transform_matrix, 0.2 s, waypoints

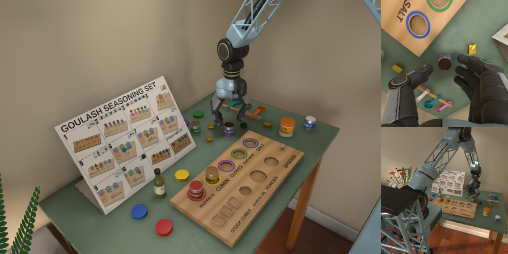R 728 -209 87, 0 0 -100, 70 71 0, 53, tips 0 -39 176, 30 37 178, 0 37 178, -30 37 178. Camera 166 518 686, 60 -55 -58, -70 -72 -5
matrix: -0.713 0.701 0.005 0.728 0.701 0.713 0.000 -0.209 -0.003 0.003 -1.000 0.087; gripper: 0.053; thumb: 0.000 -0.039 0.176; index: 0.030 0.037 0.178; middle: 0.000 0.037 0.178; ring: -0.030 0.037 0.178

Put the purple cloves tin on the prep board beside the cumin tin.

matrix: -0.713 0.701 0.005 0.729 0.701 0.713 -0.001 -0.208 -0.004 0.003 -1.000 0.079; gripper: 0.054; thumb: 0.000 -0.040 0.176
